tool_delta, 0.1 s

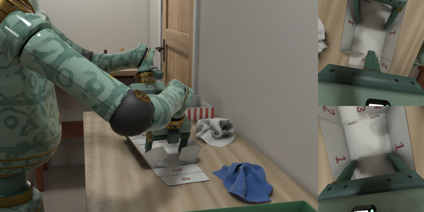R 19 427 1108, -13 91 40, 95 0 32, 94. L -26 362 1211, 12 93 -35, -95 1 -31, 0. Base. Camera 443, 0 25 97, 100 -1 0

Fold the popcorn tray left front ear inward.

R498500507500500500501 L475556491499500500500 B500500500
